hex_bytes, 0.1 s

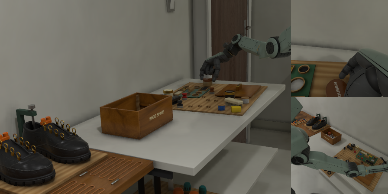R 329 433 2123, -35 88 -31, -67 0 74, 41, tips 19 15 149, 20 98 150, 7 52 89, -13 48 80. Base. Camera 481, -1 24 97, 100 5 0

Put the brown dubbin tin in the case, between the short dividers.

7FC7FF807800800800A4E800800800800800800800800800800800800800800800
